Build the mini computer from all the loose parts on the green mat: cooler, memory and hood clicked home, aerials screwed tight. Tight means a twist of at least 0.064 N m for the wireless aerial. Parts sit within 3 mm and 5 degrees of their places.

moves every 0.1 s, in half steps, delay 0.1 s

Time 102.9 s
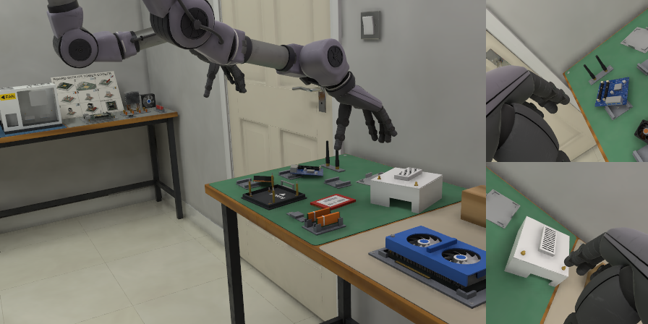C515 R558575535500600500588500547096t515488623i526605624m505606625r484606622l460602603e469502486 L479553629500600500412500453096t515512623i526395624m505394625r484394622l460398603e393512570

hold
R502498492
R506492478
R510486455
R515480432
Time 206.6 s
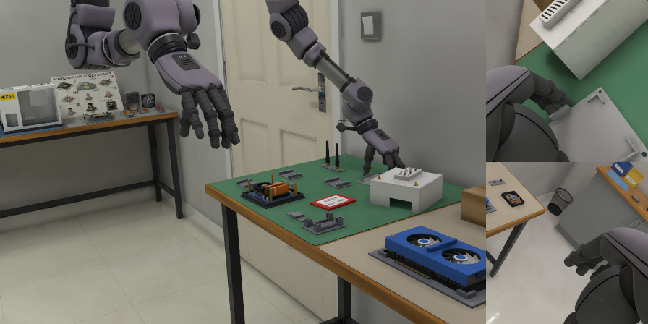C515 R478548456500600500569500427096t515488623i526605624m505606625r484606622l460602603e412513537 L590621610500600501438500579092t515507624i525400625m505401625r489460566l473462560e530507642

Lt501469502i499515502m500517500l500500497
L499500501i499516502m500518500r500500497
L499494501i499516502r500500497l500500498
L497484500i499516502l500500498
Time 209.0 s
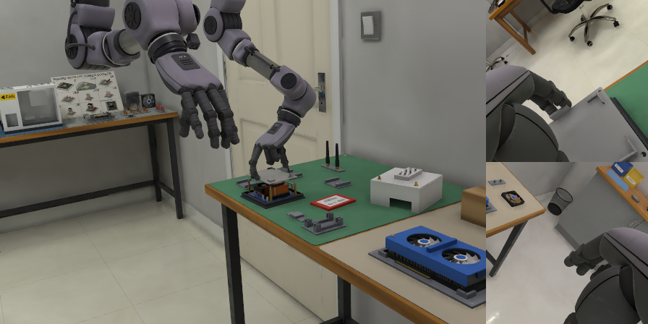C515 R478549456500600500569500427096t515488623i526605624m505606625r484606622l460602603e412513537 L508605589501600499586499551087t514504625i525402626m505402625r488458556l472461551e481506635

hold
hold
L501504501497498500500
L503508503
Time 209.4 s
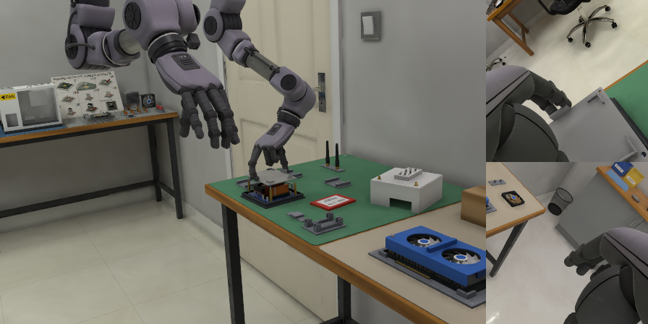C515 R478549456500600500569500427096t515488623i526605624m505606625r484606622l460602603e412513537 L508605588501600500586499550087t514504625i525402626m505402625r488458556l472461551e481506634

L501512504499498501500
L501516501499498501500
L500516500
L500512500
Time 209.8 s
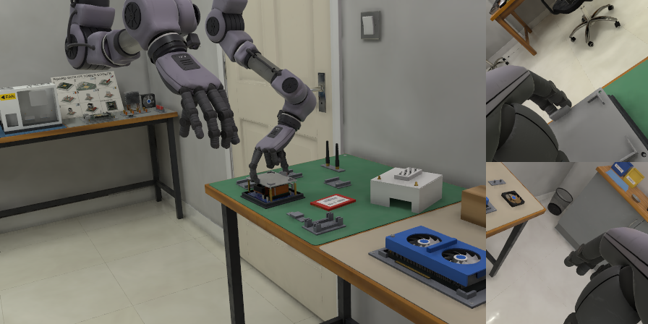C515 R478548456500600500569500427096t515488623i526605624m505606625r484606622l460602603e412513537 L508608589500600498586501552087t514504625i525402626m505402625r488458556l472461551e483507635

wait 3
Lt501485502i500507501m500508500
Lt501500500i500501500m500501500
Lt500501500i500499500m500499500
hold
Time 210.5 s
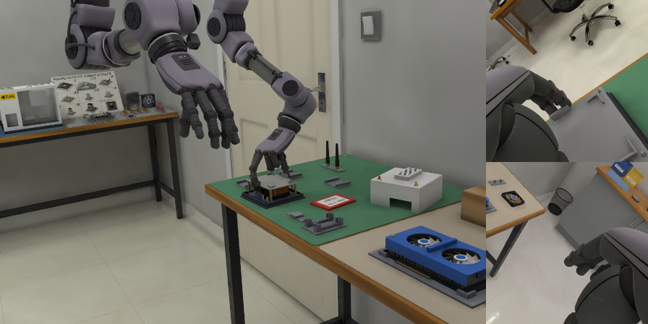C515 R478549456500600500569500427096t515488623i526605624m505606625r484606622l460602603e412513537 L508609589501600498586500552090t514506624i525402626m505402625r488458556l472461551e484507634

L500496500t500499500i500499500m500499500
L500484500t500499500i500499500m500499500
L500468500t500503499i500496499m500495500
L500458500t500505499i501495499m500493500r500501504l500501504
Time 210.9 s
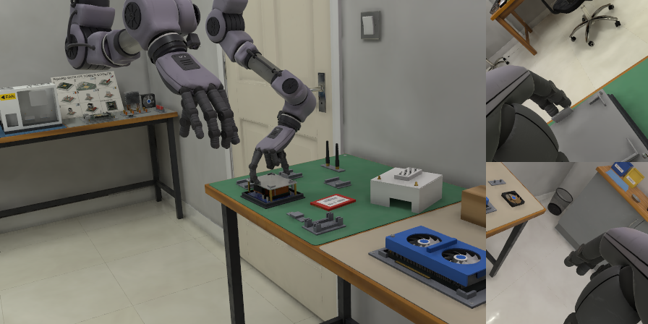C515 R478549456500600500569500427096t515488623i526605624m505606625r484606622l460602603e412513537 L508607589500600498586501552092t514507624i525400626m505400625r488458556l472461551e483507635

L499462501t501504499r500502506
L500470500r500502507l500501505
L500482500t501501500r500501506l500501505
hold
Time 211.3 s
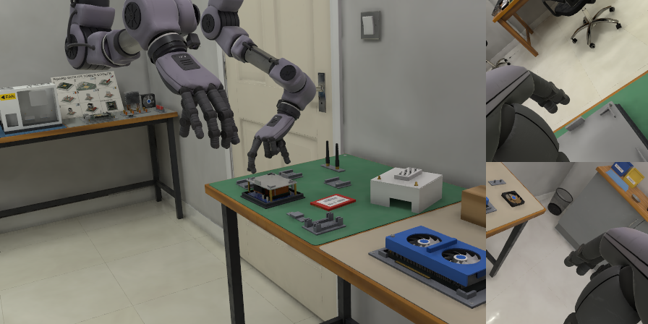C515 R478549456500600500569500427096t515488623i526605624m505606625r484606622l460602603e412513537 L508599589501600498586500552096t515511623i526395625m505394625r489460563l473462556e479504638

hold
hold
B500499501
B503494506
B508485516
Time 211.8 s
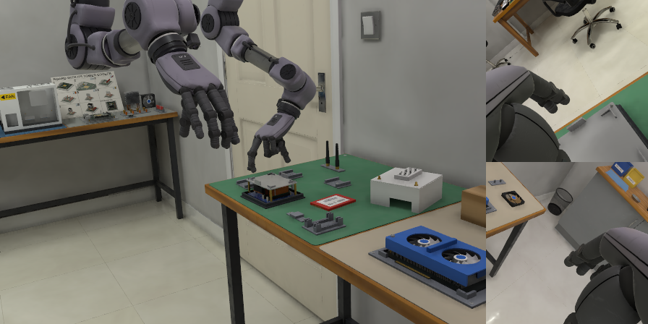C515 R478549456500600500569500427096t515488623i526605624m505606625r484606622l460602603e412513537 L508599589500600498586501552096t515512623i526395625m505394625r489460566l473462559e479504638

B515475529
B521466540
B526458550
B530452556
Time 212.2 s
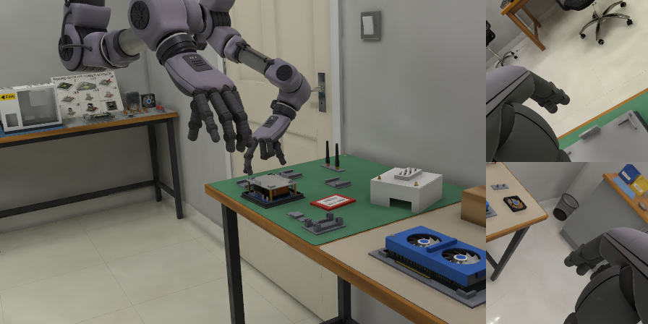C515 R484549447500600500574500433096t515488623i526605624m505606625r484606622l460602603e413513522 L504599582501600498581501558096t515512623i526395625m505394625r489460566l473462559e472504628

B534447562
B535445565
B535446565
B534447563
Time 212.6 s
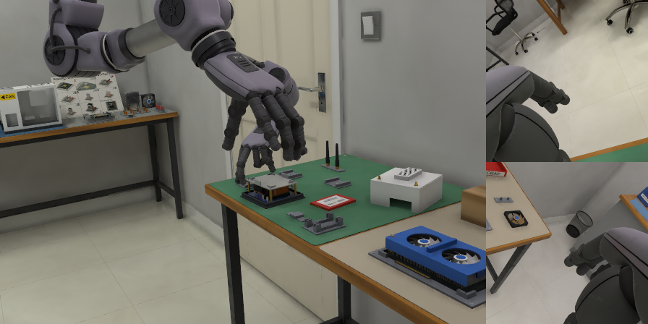C515 R500548430500600500584500445096t515488623i526605624m505606625r484606622l460602603e419513488 L499599565501600498571501570096t515512623i526395625m505394625r489460566l473462559e457504603

B532449560
B528455553
B524461546
B519469536
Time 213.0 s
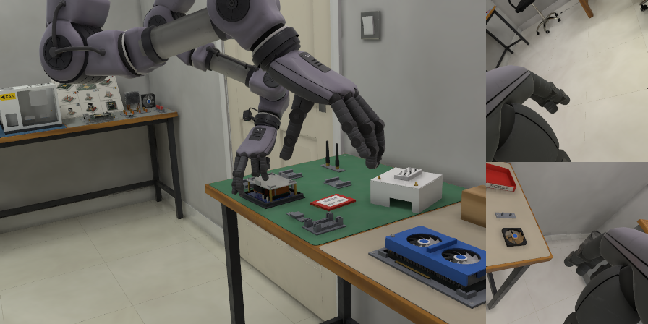C515 R524548412500600500593500464096t515488623i526605624m505606625r484606622l460602603e430513457 L495599544501600498555501583096t515512623i526395625m505394625r489460566l473462559e448504577

B512479525
B506490513
hold
hold
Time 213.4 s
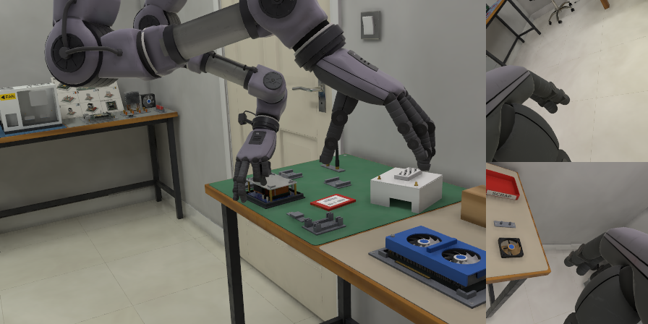C515 R534548406500600500596500471096t515488623i526605624m505606625r484606622l460602603e437513443 L495599536501600499548501587096t515512623i526395625m505394625r489460566l473462559e445504564

hold
hold
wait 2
Lm500509500
Lm500530494
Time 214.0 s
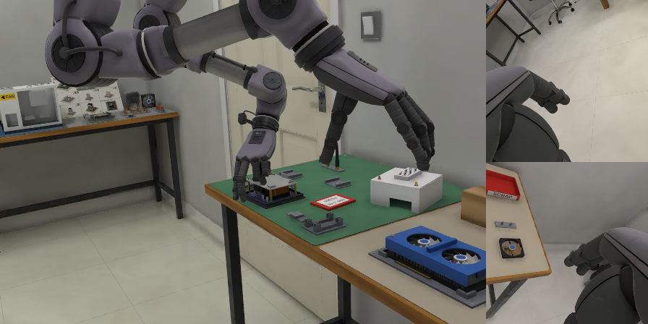C515 R534549406500600500596500471096t515488623i526605624m505606625r484606622l460602603e437513444 L495599536501600499549501587096t515512623i526395625m505394625r489460566l473462559e445504564

Lm500553474
Lm500551453
Lm500531457
hold
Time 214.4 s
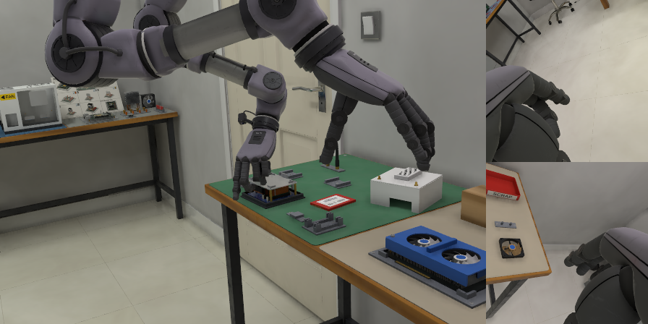C515 R534549406500600500596500471096t515488623i526605624m505606625r484606622l460602603e437513444 L495599536501600499549501587077t515512623i526395625m505447600r489460566l473462559e445504564

Lm500501492
Lm500500498
L500500500500498500500m500500499
L505500505500490500500
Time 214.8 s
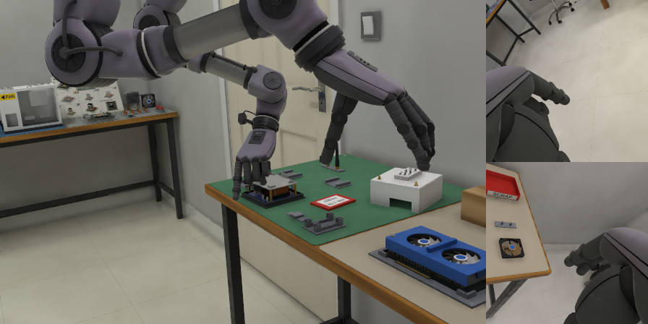C515 R534549406500600500596500471096t515488623i526605624m505606625r484606622l460602603e437513444 L495599536501600499548501587072t515512623i526395625m505456575r489460566l473462559e445504564

L513502509500480500500
L525502516500464500500
L533504523500450500500
L540504529500438500500
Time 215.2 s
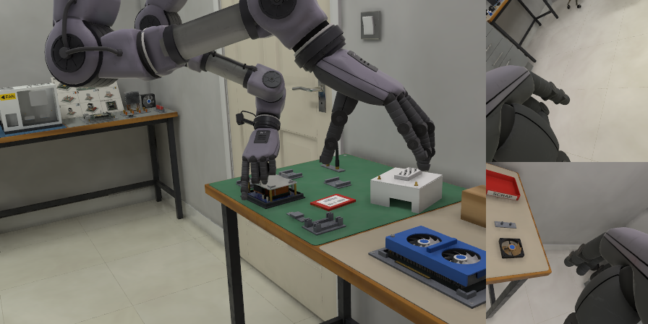C515 R534548406500600500596500471096t515488623i526605624m505606625r484606622l460602603e437513444 L499599539501600499530500595072t515512623i526395625m505456574r489460566l473462559e445504569

L545504530498430500500
L550506533498424500500
L548506533500424500500
L549504531500424500500
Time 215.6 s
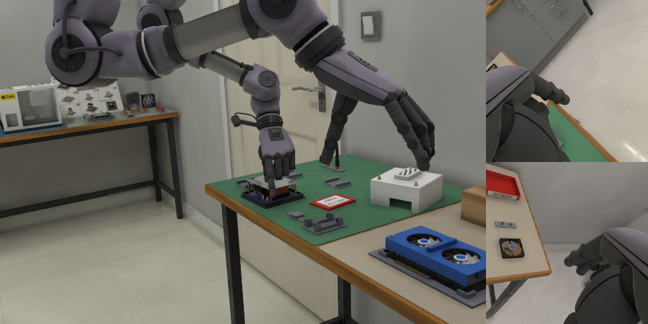C515 R534549406500600500596500471096t515488623i526605624m505606625r484606622l460602603e437513443 L509601545500600499478501598072t515512623i526395625m505456574r489460566l473462559e445501579

L547506531500424498500
L548506533501424498500
L548508533502426500500
L547510530502428500500
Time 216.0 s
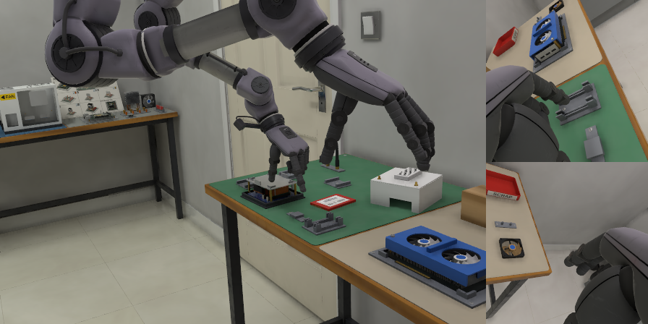C515 R534549406500600500596500471096t515488623i526605624m505606625r484606622l460602603e437513443 L519602552500600500430501571072t515512623i526395625m505456574r489460566l473462559e443500579

L546510528501432498500
L534510520501448498500
L524508515501462498500
L521508511502468500500
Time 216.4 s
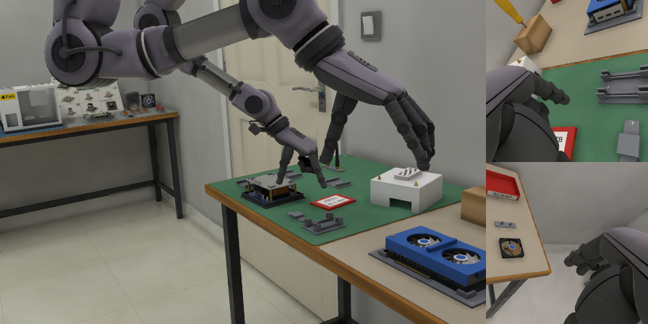C515 R534549406500600500596500471096t515488623i526605624m505606625r484606622l460602603e437513444 L527604558501600500406501534072t515512623i526395625m505456574r489460566l473462559e444503573

L519508512502470500500
L521508511501470498500
L519508512500470500500
L519508512500468500500
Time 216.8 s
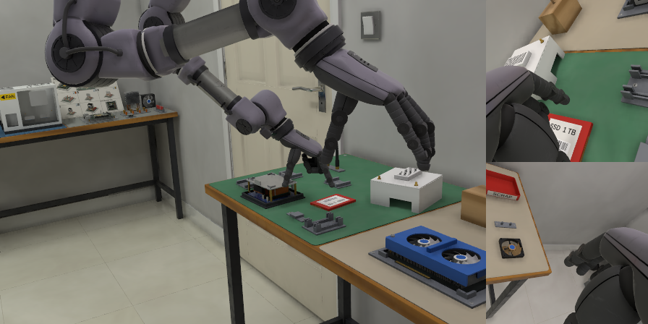C515 R534549406500600500596500471096t515488623i526605624m505606625r484606622l460602603e437513444 L531606561501600501401501512072t515512623i526395625m505456574r489460566l473462559e447504570

L524508513500468498500
L522508513500468498500
L527508516500462498500
L534514522500446500500
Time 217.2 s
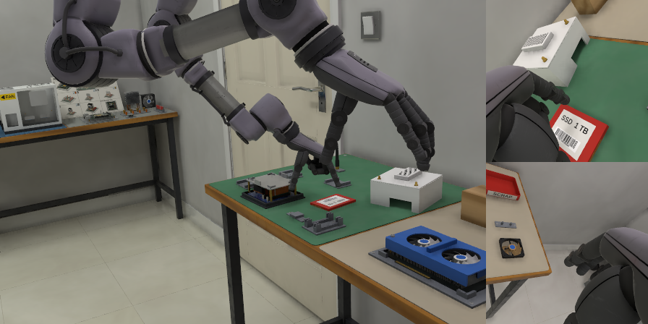C515 R534549406500600500596500471096t515488623i526605624m505606625r484606622l460602603e437513444 L536608563501600501401501488072t515512623i526395625m505456574r489460566l473462559e452506572

L542518527500434500500
L541518525500438498500
L534516520500448500500
L520512515500466500500
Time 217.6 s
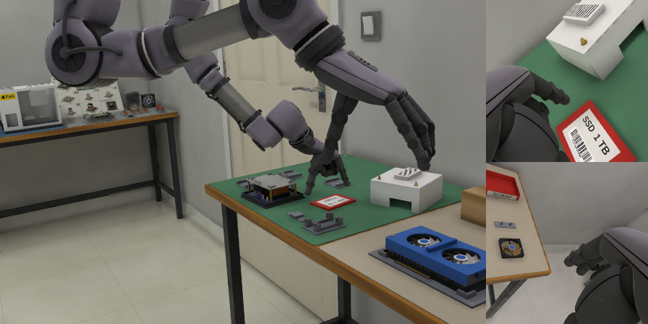C515 R534548406500600500596500471096t515488623i526605624m505606625r484606622l460602603e437513444 L544612569502600501415502447072t515512623i526395625m505456574r489460566l473462559e461511567

L512506507500480500500
L505502505
hold
hold
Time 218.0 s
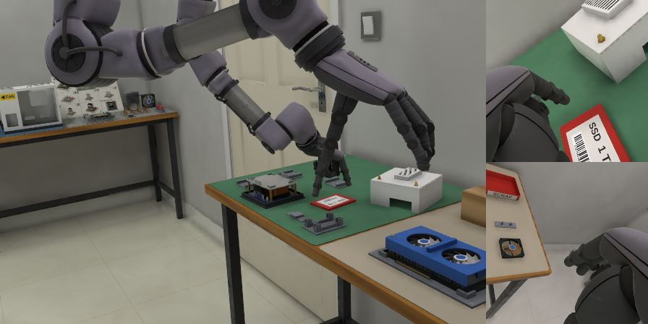C515 R534548406500600500596500471096t515488623i526605624m505606625r484606622l460602603e437513444 L547613570501600501423501437072t515512623i526395625m505456574r489460566l473462559e467512565

L500508500502498500500
L500518498
L500530498
L500538500
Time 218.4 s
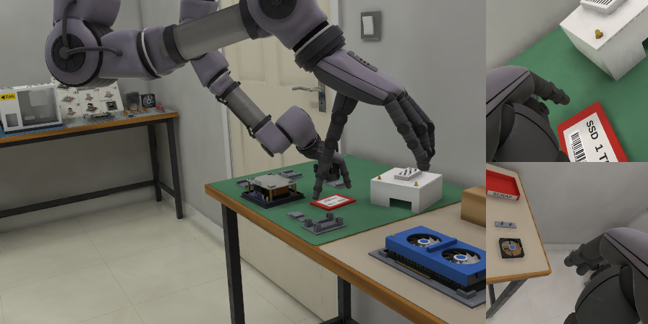C515 R534548406500600500596500471096t515488623i526605624m505606625r484606622l460602603e437513444 L547615570502600502423502436072t515512623i526395625m505456574r489460566l473462559e468513564

L500534502
L500520500t500498501i500502501
L500510500500500502500t500495501i500505501
hold
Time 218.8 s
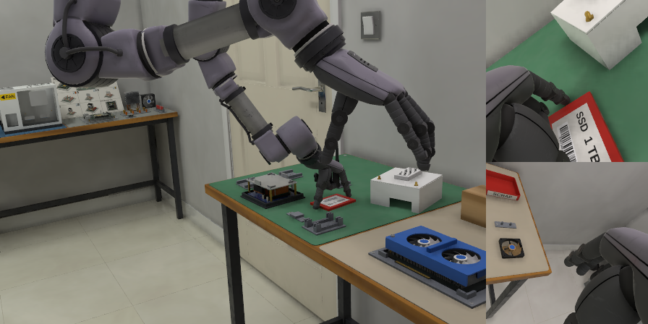C515 R534548406500600500596500471096t515488623i526605624m505606625r484606622l460602603e437513444 L547621570501600502423502436071t515512623i526396625m505456574r489460566l473462559e474514564

Lt500493501i500505500
Lt500493503i500502501m500500499
L496510499500500500500t501491503i500504501m500500497r500500497l500500498
L493516498
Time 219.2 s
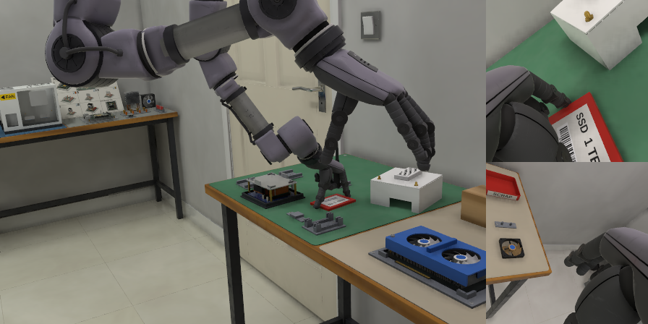C515 R534549406500600500596500471096t515488623i526605624m505606625r484606622l460602603e437513444 L547621570501600502423502436069t515512622i525399626m505456574r489460566l473462559e475514563

L493516498m500500497r500500497l500500497
Lt501491503m500500497r500500497
hold
Lt501490504m500500497r500499498l500499498
Lt501489504i500505501m500500497
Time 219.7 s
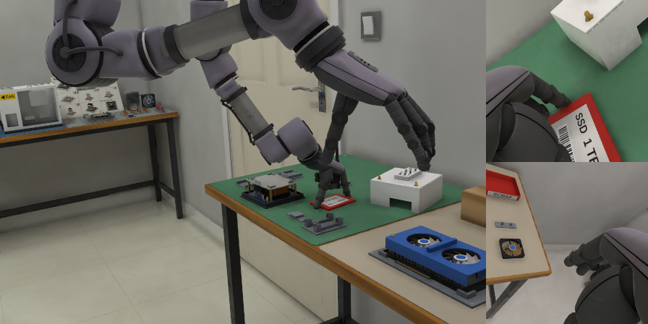C515 R534549406500600500596500471096t515488623i526605624m505606625r484606622l460602603e437513444 L548622571502600502423503436070t514513622i525400626m505456569r489460561l473462556e475514563

Lr500499499
L491514498t501488504m500500499
L493508498i500505501
L493500498m500500501
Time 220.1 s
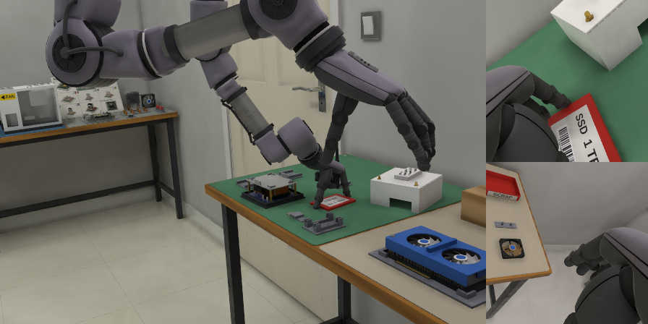C515 R534549406500600500596500471096t515488623i526605624m505606625r484606622l460602603e437513444 L548622571502600502423503436071t514514622i525400626m505456567r488459560l473461554e475514564

L495496497
L498492499
L500484500
L500478500t501489503i500506502
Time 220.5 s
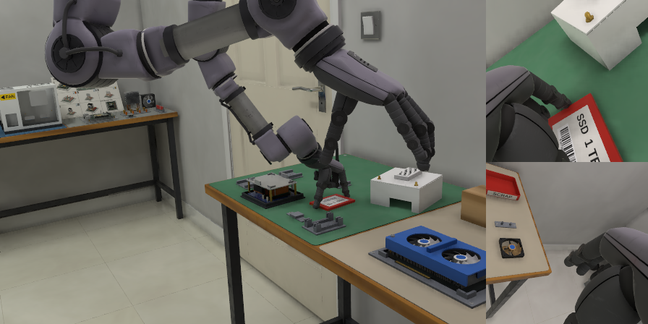C515 R534548406500600500596500471096t515488623i526605624m505606625r484606622l460602603e437513443 L547621570501600502423502436068t514511623i525401626m505456567r488459560l473461554e474514563

L498486500t501491503i500503501
Lt500495501i500499500m500500499
L500500500t500497501i500501500l500499499
Lt500505498i501494498m500500507r500501507l500501505
